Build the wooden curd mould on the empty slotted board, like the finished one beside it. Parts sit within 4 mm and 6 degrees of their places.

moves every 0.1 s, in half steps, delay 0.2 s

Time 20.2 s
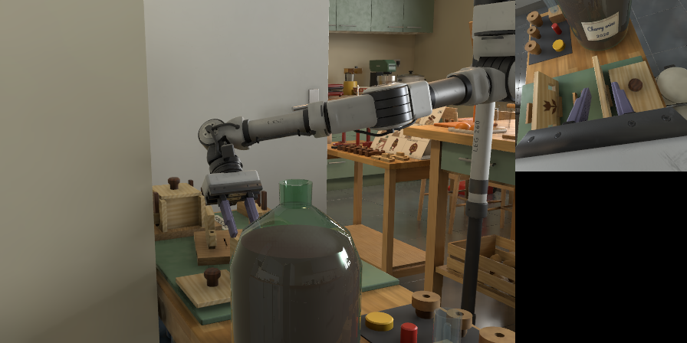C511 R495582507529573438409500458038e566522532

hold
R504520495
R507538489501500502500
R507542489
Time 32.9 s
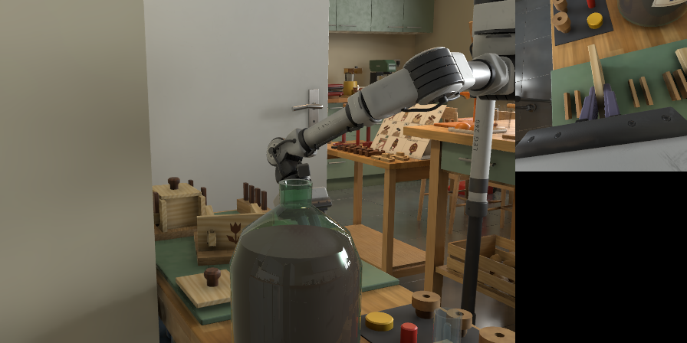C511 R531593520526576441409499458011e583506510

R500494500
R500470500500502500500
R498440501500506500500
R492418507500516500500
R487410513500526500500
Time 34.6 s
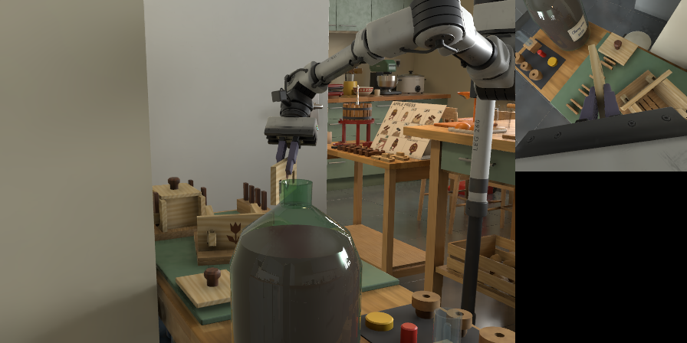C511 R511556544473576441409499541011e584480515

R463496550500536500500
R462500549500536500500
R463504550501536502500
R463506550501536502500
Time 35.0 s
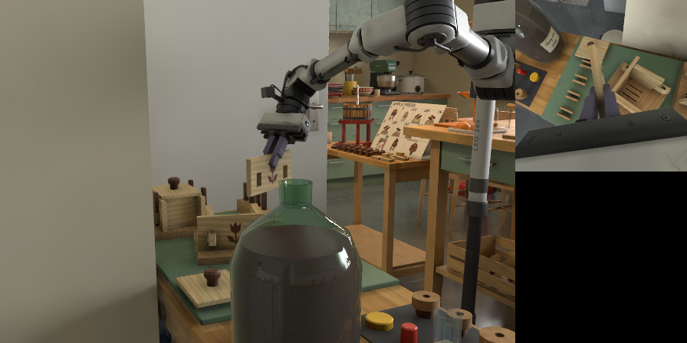C511 R504555554460576449421500561011e582480518

R464510552500536500500
R462514553500536500500
R462518553500536500500
R464520552500536500500
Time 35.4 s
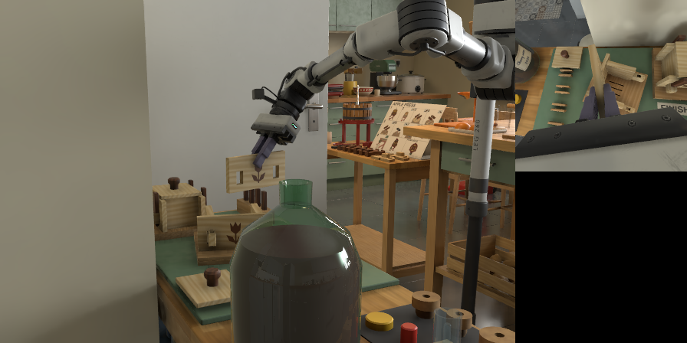C511 R494558567446576463443499582011e579482520

R464526552500536500500
R462534553502536499500
R462544553502536499500e480528514
R464554549501534502500
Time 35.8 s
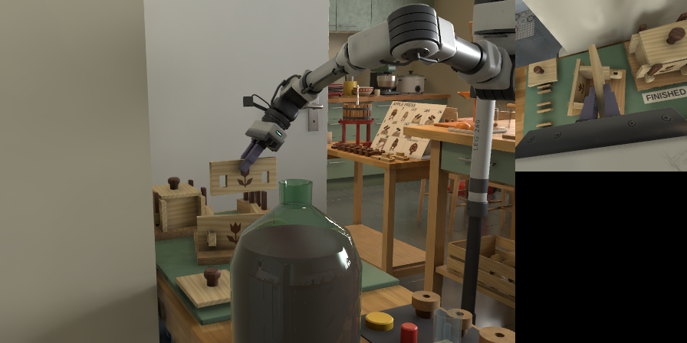C511 R486564579439576480468499595011e575488523

R468570540501526502500
R474582527500516500500
R484580512
R495564499e491538508
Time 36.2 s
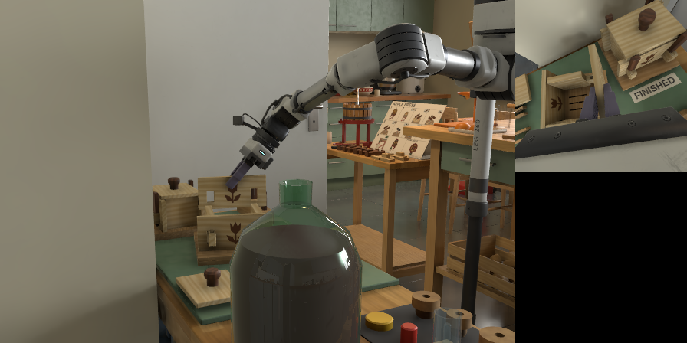C511 R479580586436576490484499599011e570498526

R500536496
hold
hold
hold
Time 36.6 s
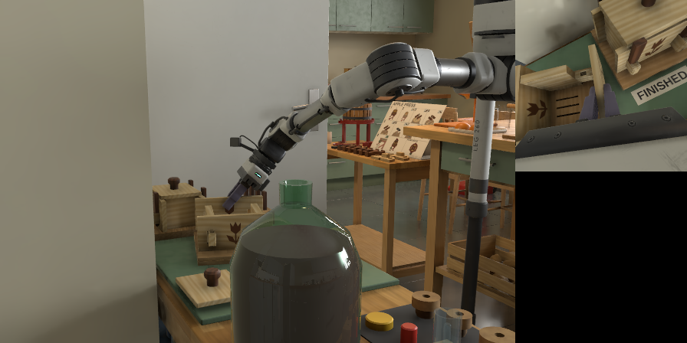C511 R479587586436576490484499599011e568503528

R501504497
R501508497
R500508493
R503502489
R503500486
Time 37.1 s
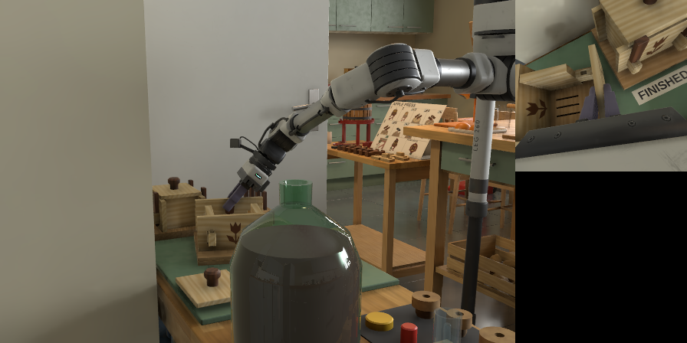C511 R479588585436576490484499599011e569504527

R503498486
R503498482
R503498477
R505500474
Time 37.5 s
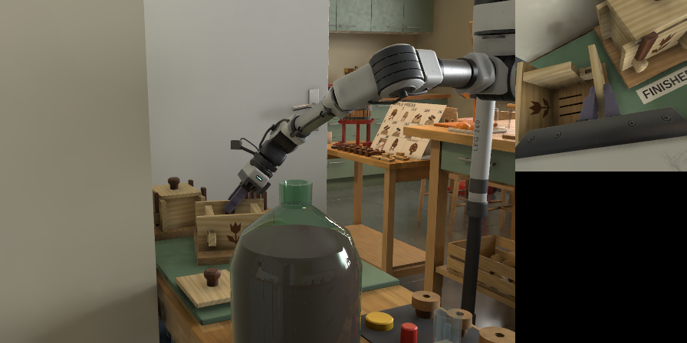C511 R480588582436576490484499599011e570504525

R505500474
R504498476
R503498482
hold
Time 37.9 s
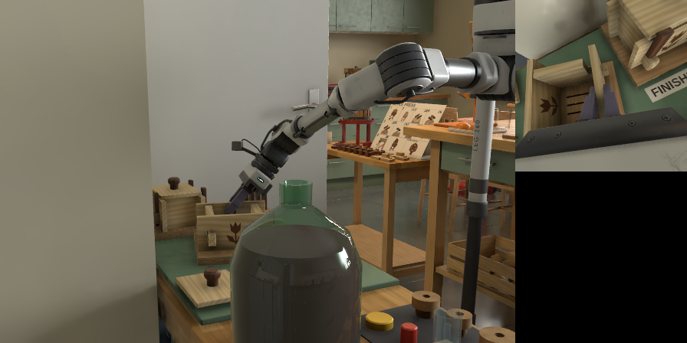C511 R481588576436576490484499599011e573503521

R501500497
hold
hold
R500500500499500498516
hold
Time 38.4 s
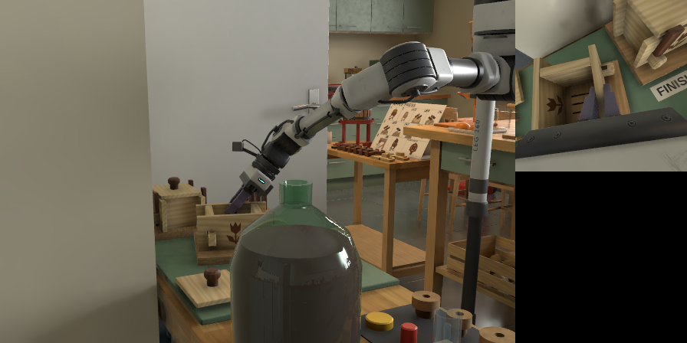C511 R481588575436576490484499599011e574503520

hold
hold
hold
hold
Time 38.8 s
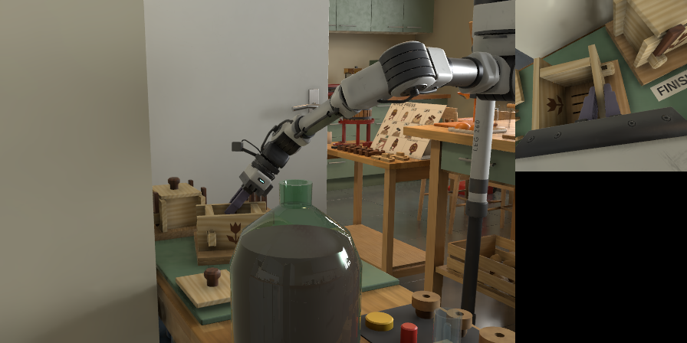C511 R481588575436576490484500599027e573503521

R504486500e502486499
R512462500e507466496
R518444506501506502500
R520442514501516502500
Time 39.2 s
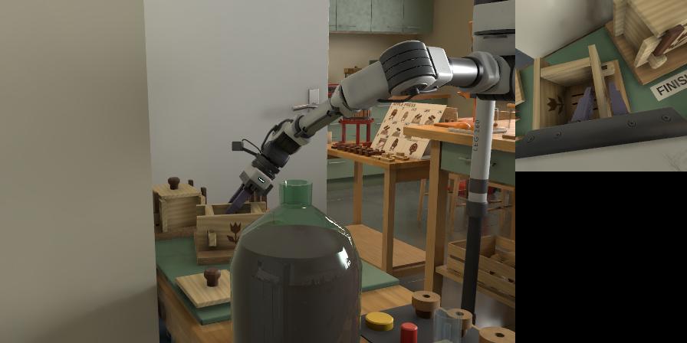C511 R482584575436576490484500599027e574500520

R521450520500524500500
R522462529500532500500
R523474538501536502500e519470489
R523484542501536502500
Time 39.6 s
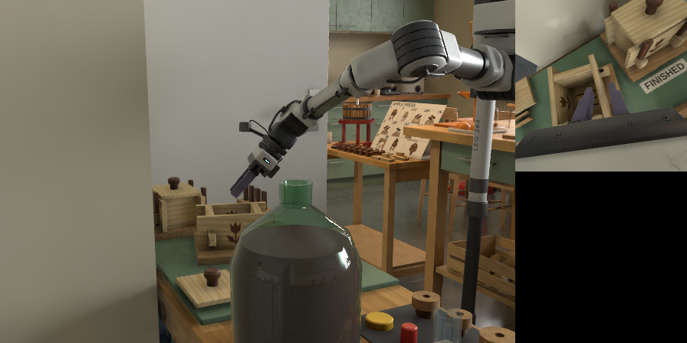C511 R486574578435576499497500600027e579491516

R522492545501536502500
R521496546503536501500
R521500546502538499500
R523504547500538500500e497478511
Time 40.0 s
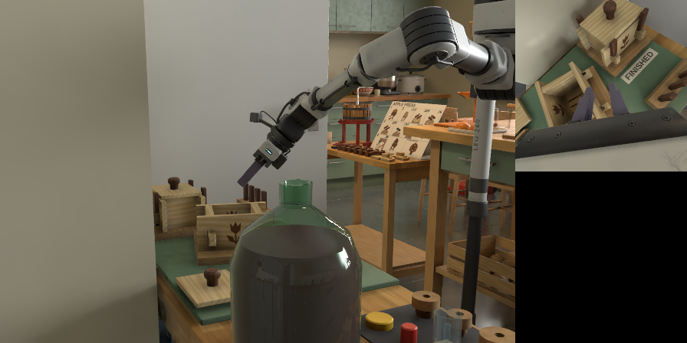C511 R492571589436574520528499596027e582487515

R522506548501536502500
R522508548501536502500e494496509
R521510546501536502500e492498510
R521512546502538499500e488498514
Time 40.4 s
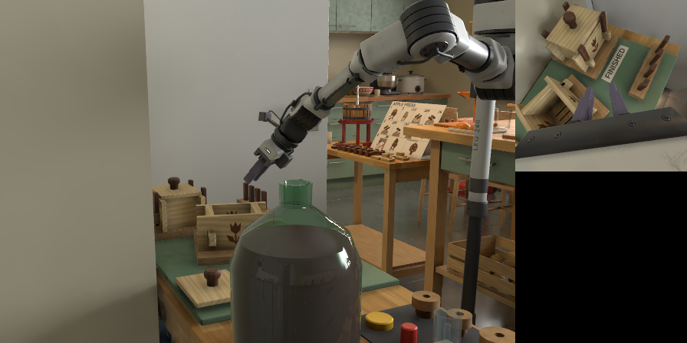C511 R496572599443574537554499584027e581484517

R521514546502538499500e487506513
R520516544501536502500e487522506
R519518542501536502500e487538501
R515518540501538502500
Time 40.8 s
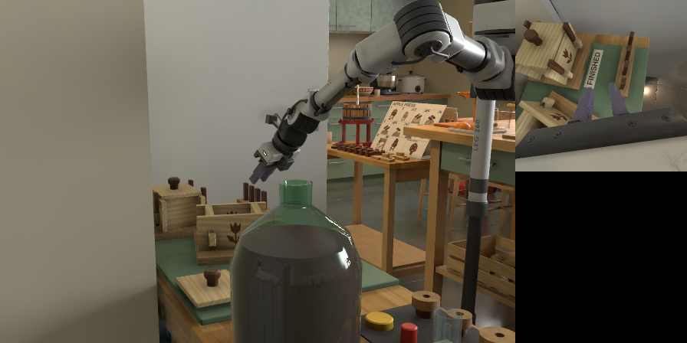C511 R501575609455573552575499566027e578486519

R514518536501536502500
R510516524501530502500
R505510516501520502500
hold
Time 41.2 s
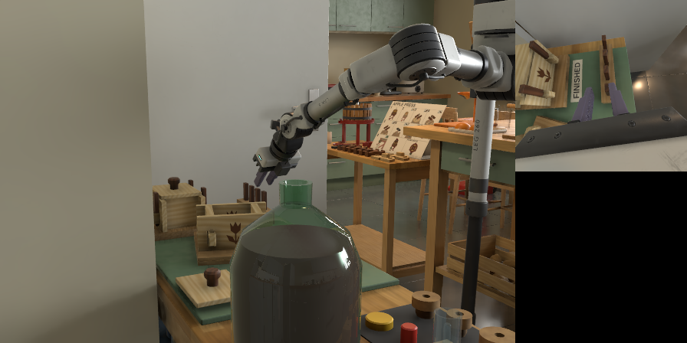C511 R504578616468572561588499548027e577502517

hold
hold
R499516505497500499500
R496528512
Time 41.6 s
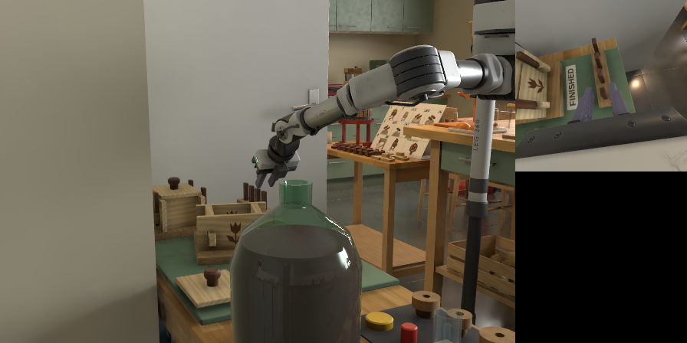C511 R504579617471572563591499542027e577505516

R494530513
R497524507
R499514503
hold
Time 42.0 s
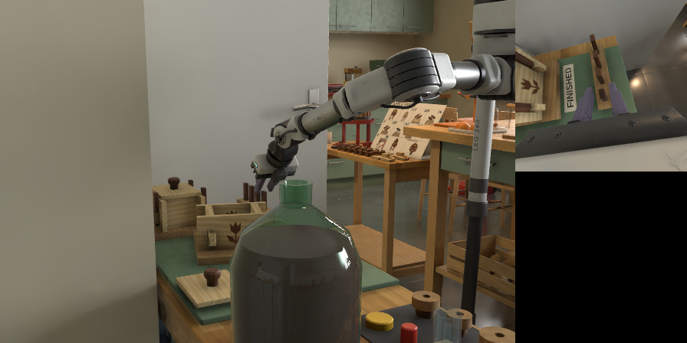C511 R503585619472573562591499542027e574507519

hold
R500500500500500500472
hold
hold
hold
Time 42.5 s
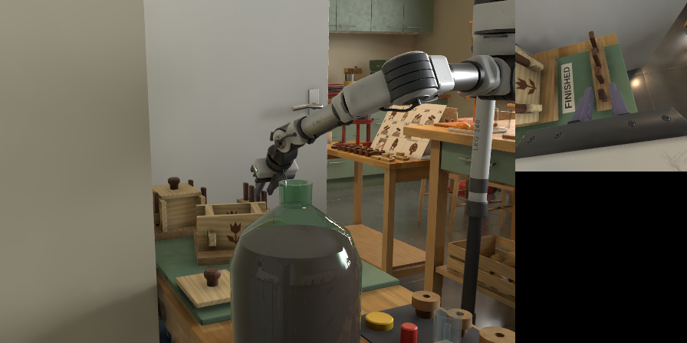C511 R503586620471573562591499542024e574508519

hold
hold
R500496500
R500478500
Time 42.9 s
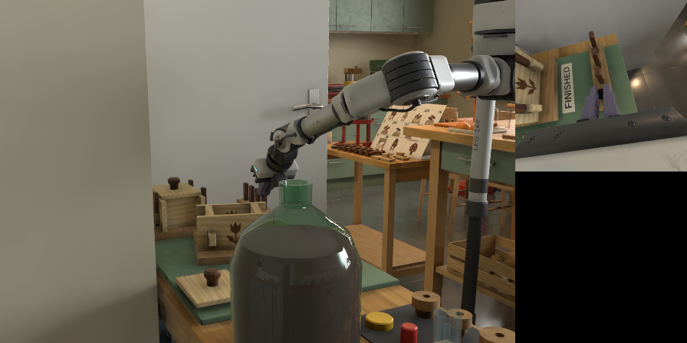C511 R503586620471573562591499542009e574508519

R499456498
R499446498500498500500
R498446497500494500500
R488448488500482500500
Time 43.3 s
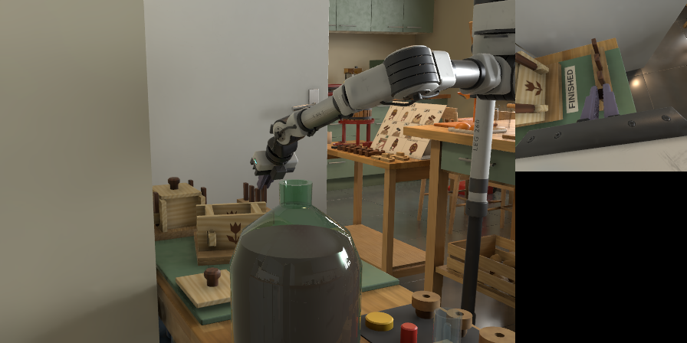C511 R503576619471573562590500543009e575503518

R479452480500472500500
R471462471500468500500
R467472464500466500500e506422525
R462478460500464500500e506444517
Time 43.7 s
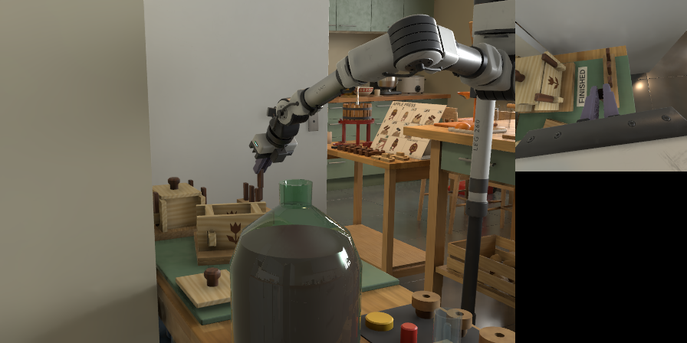C511 R499567615460573556581500558009e577487521

R462482460500464500500e504474507
R460490457500464500500e505504492
R459492455500464500500e502528485
R458494453501464502500e502540480
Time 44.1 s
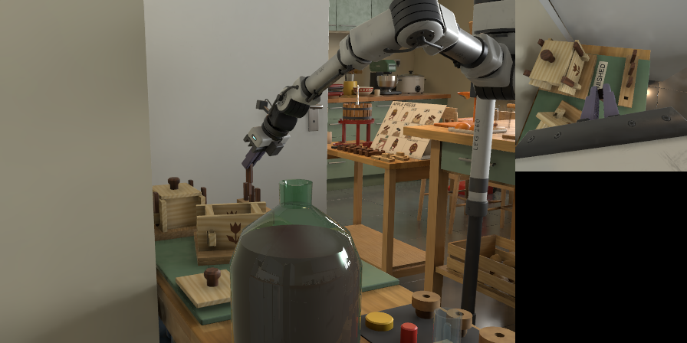C511 R491564607447573544563500578009e578480522

R459496452501464502500e499534487
R460500454500464500500
R460502454500464500500
R461506455500466500500
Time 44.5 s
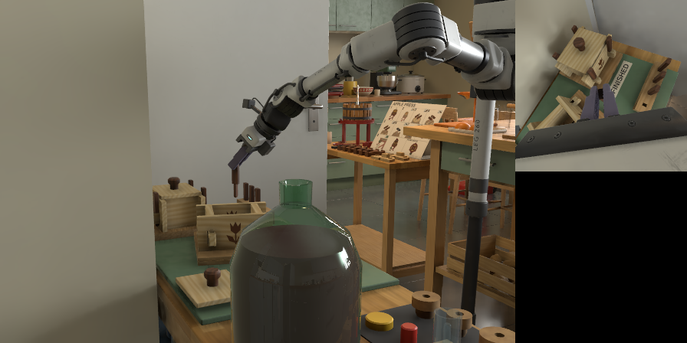C511 R482563596437573528540499592009e578487520

R463508454500466500500
R466510455500464500500e485514514
R466510455498464501500e484510516
R470512458498466501500e483514518
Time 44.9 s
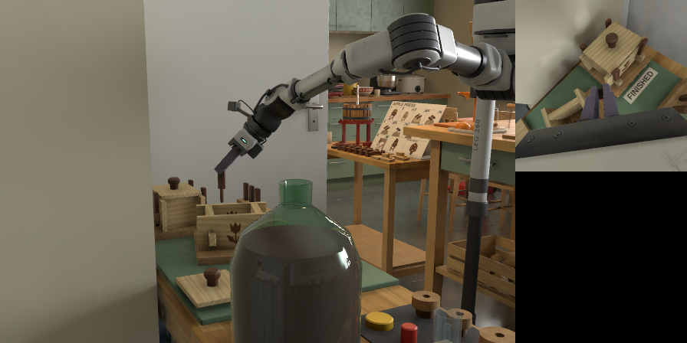C511 R473565586432573511514499599009e575491521

R475514462500466500500e483516518
R483514473500470500500
R490512483500478500500
R495508491500488500500
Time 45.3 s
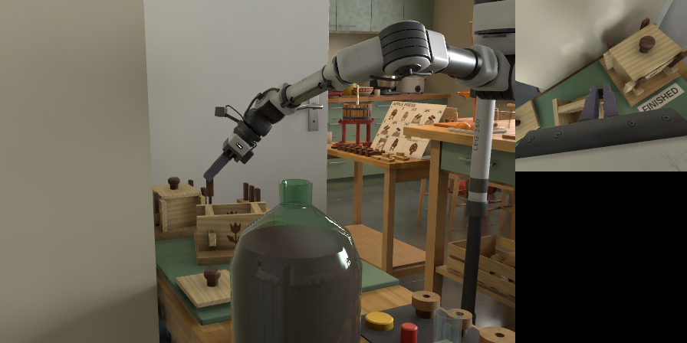C511 R468568578432573492488499599009e571494525

hold
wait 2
R501500497
R501504495
R501506495
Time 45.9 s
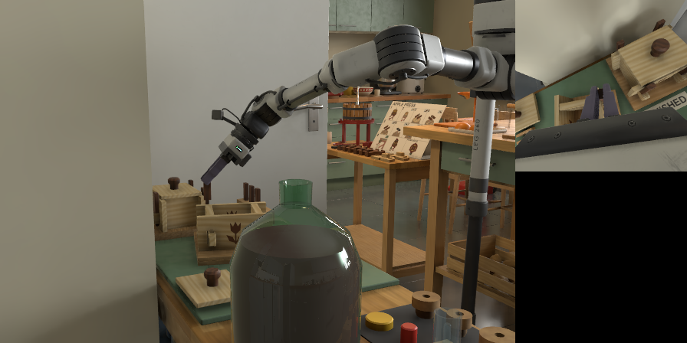C511 R467569577432573490484499599009e571495526

R501508495
R501510497
R500510500
R500510500
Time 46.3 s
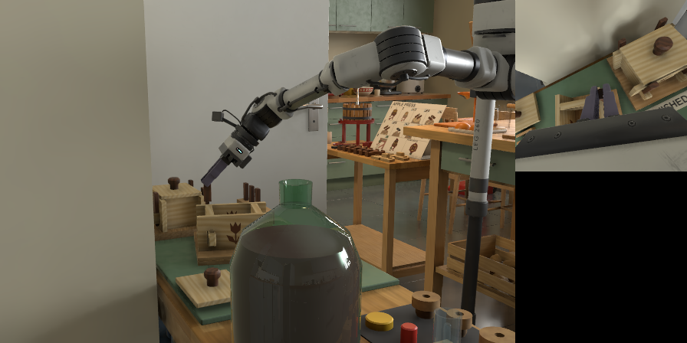C511 R467570576432573490484499599009e571496525

R500510500
R500512500
R500512500
R500510500
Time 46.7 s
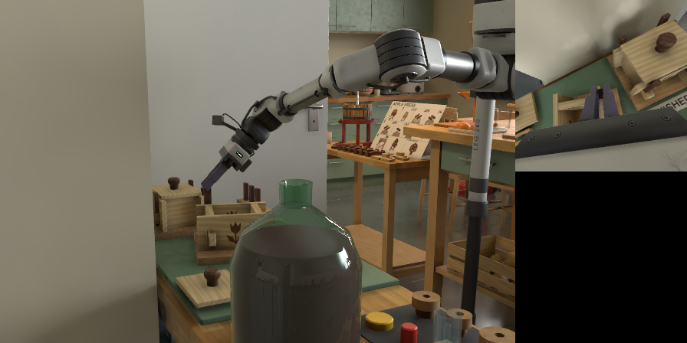C511 R467573576432573490484499599009e571498525

R500510500
R500510500
R500510500
R500510500
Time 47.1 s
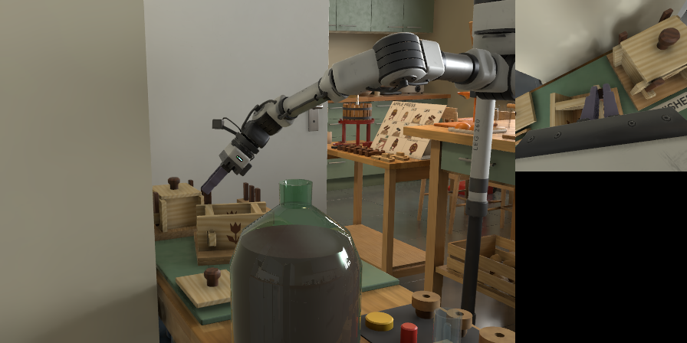C511 R467575576432573490484499599009e570499525

R500510500
R500510500
R501512502
R501512502
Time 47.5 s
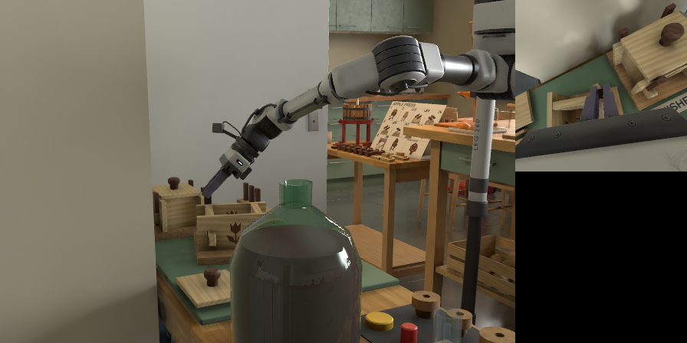C511 R467577576432573490484499599009e570501525

R500510500
R500508500
hold
hold
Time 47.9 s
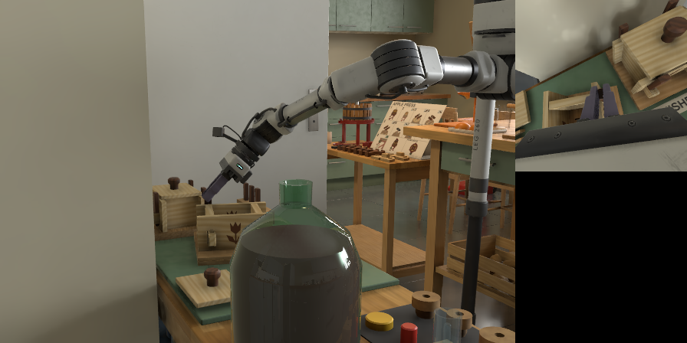C511 R467579576432573490484499599009e570502526

R500502500500500500515
hold
hold
hold
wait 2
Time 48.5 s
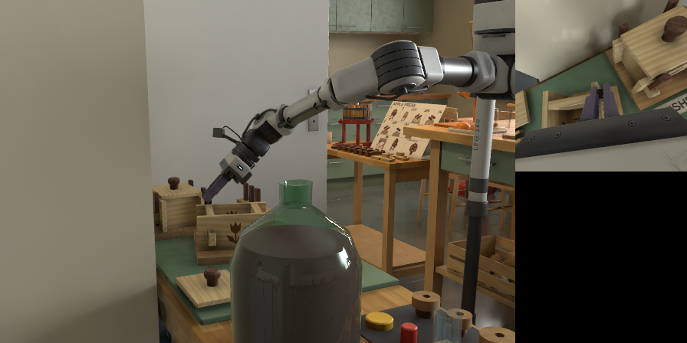C511 R468579576432573490484499599013e570502526

R500496500
R508476502500502500500e508478493
R515456505500508500500e515460486
R522450517500518500500
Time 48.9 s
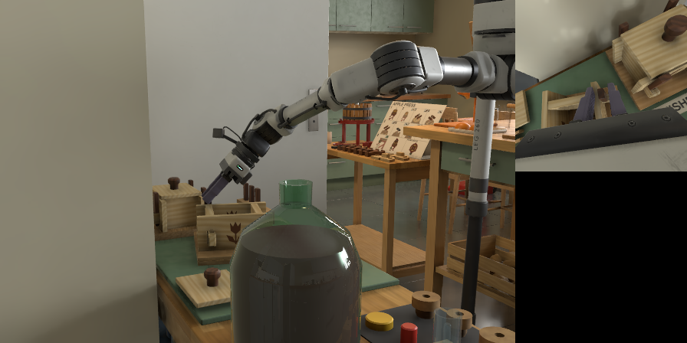C511 R468578576432573490485499599024e570501525

R528458530500528500500
R528472539502532499500
R530484545501534497500
R530490550499536498500
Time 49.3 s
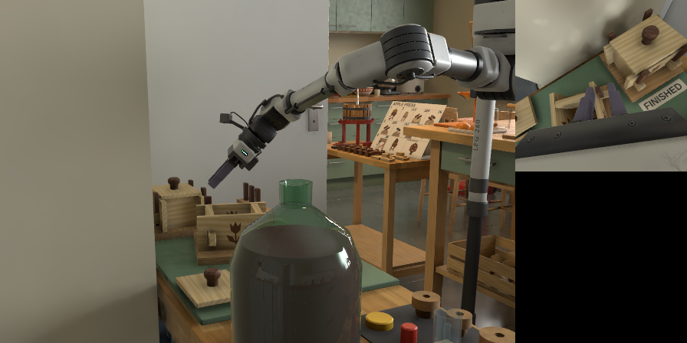C511 R473569581431573501500499600024e575493521

R532496553500536500503e509482495
R532502553500536500500
R532504553499534498500
R533508555499534498500
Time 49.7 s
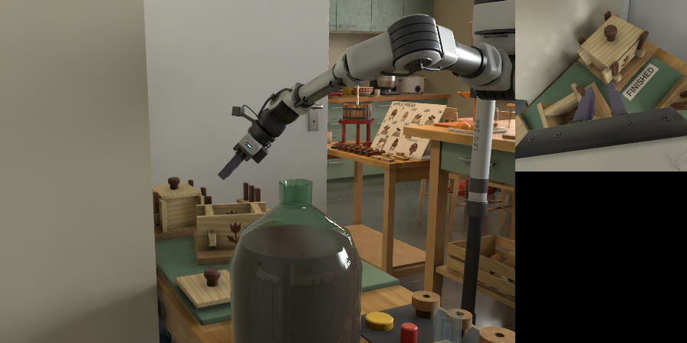C511 R480567592434573519527499596024e576489520

R531510556500536500500
R530512554500536500500e494486513
R530514554499536498500e487482524
R530516554499536498500e485484525
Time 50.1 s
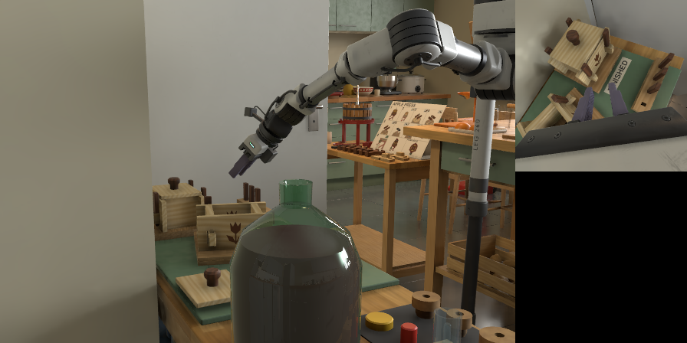C511 R488569605443573537554500584027e575487522

R529518552500534500500e485488525
R530520550500534500500e485502521
R529522548499536498500e486526508
R526522547499536498500
